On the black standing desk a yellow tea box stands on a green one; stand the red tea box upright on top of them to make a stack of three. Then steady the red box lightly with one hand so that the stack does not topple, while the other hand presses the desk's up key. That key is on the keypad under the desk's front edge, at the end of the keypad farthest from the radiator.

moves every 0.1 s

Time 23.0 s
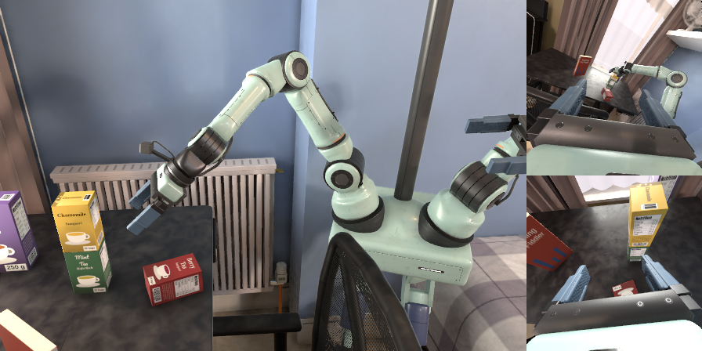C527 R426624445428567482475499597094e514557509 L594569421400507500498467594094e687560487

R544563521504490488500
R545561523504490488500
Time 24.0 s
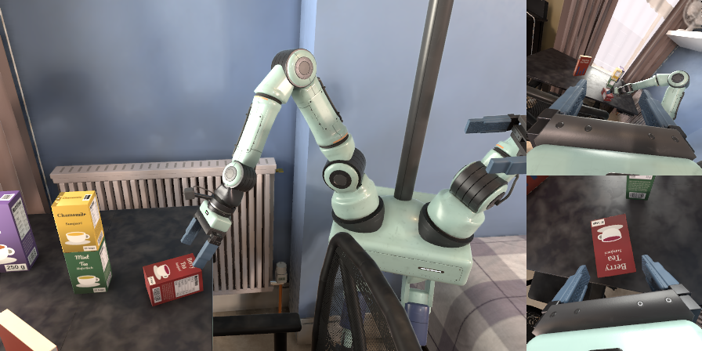C527 R454661460448582475457500590094e517555509 L594569421400507500498467594094e687560487

hold
hold
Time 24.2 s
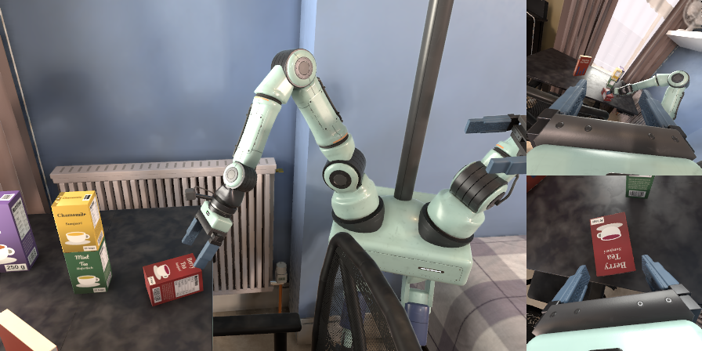C527 R454661461448582475457500590094e517555510 L594569421400507500498467594094e687560487

hold
R500501500
R496507498e486508509
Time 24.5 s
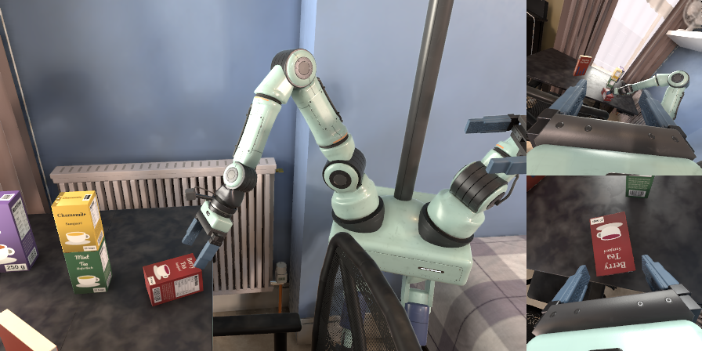C527 R454662461448582475457500590094e517555510 L594569421400507500498467594094e687560487

R492514495500500500497e472517516
R484525492
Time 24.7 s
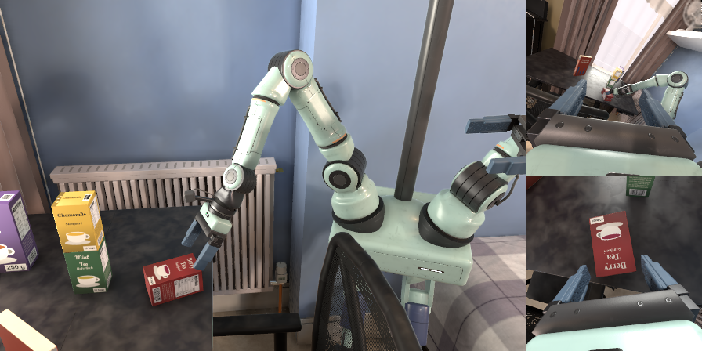C527 R454663460448582475457500590091e514557511 L594569421400507500498467594094e687560487

R478532489499500500500
R477536488
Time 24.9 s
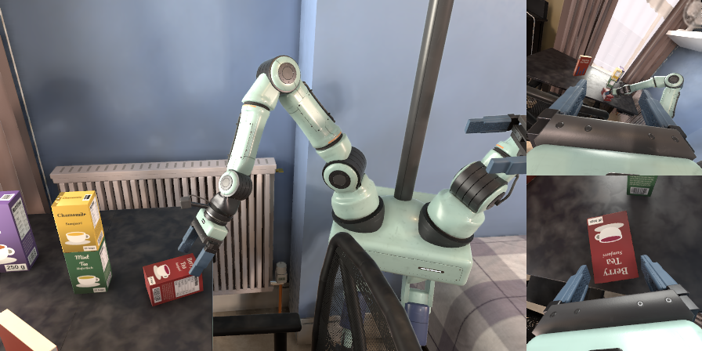C527 R451668459448582475457500590091e506563515 L594569421400507500498467594094e687560487

R479534489
R484528491
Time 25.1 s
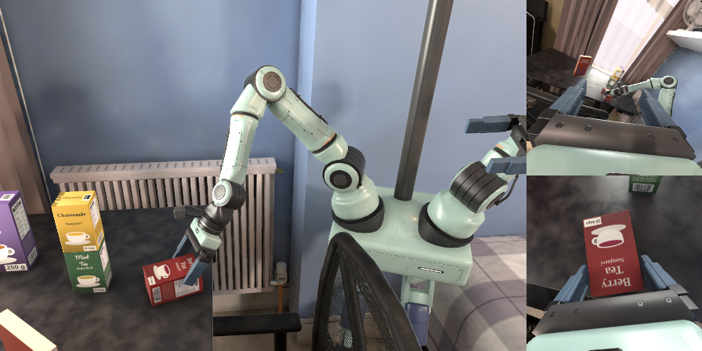C527 R447673457448582475457500590091e498570518 L593569421400507500498467594094e687560487

R488520494
R493512497
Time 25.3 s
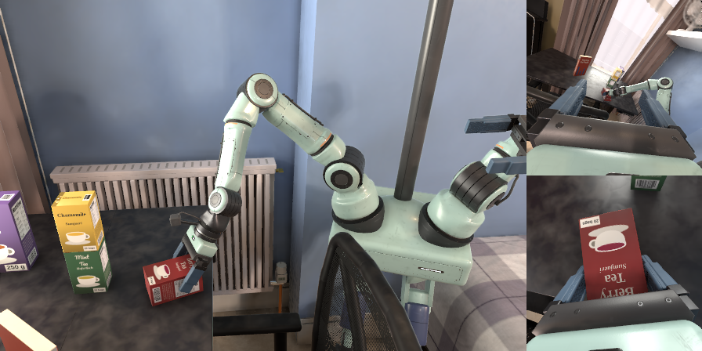C527 R445677456448582475457500590091e494574518 L594569421400507500498467594094e687560487

R496506498
hold
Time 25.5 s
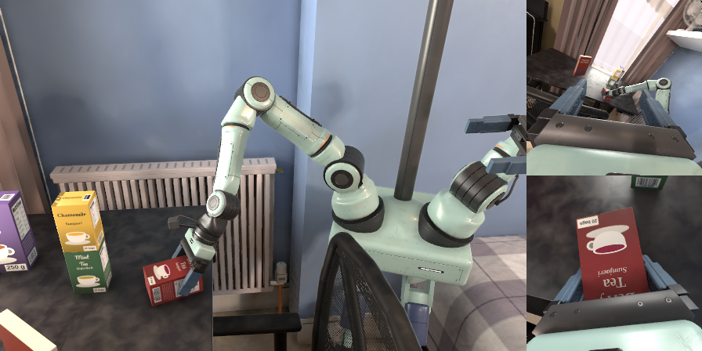C527 R444679455448582475457500590091e493576518 L594569421400507500498467594094e687560487

R499501499500500500497
R500500500500500500496
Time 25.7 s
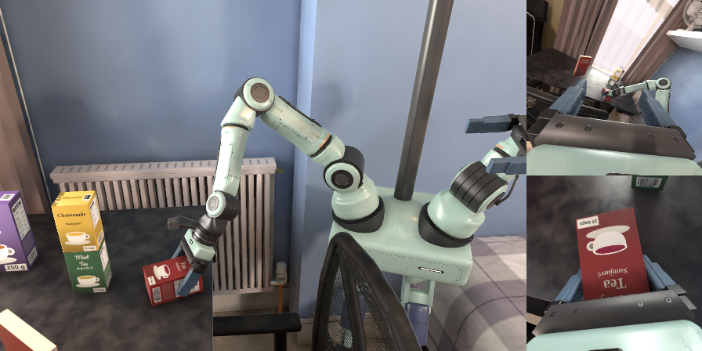C527 R444679455448582475457500590088e492576518 L594569421400507500498467594094e687560487

hold
R500500500500500500497
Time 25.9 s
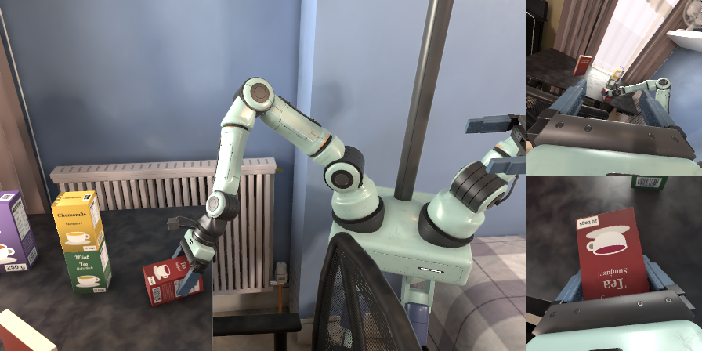C527 R444679455448582475457500590087e492576518 L594569421400507500498467594094e687560487

hold
R500500500500500500497
hold
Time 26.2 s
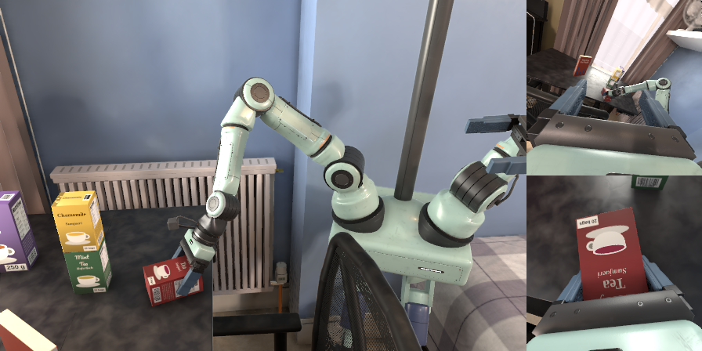C527 R444679455448582475457500590083e492576518 L594569421400507500498467594094e687560487

hold
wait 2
R499492500
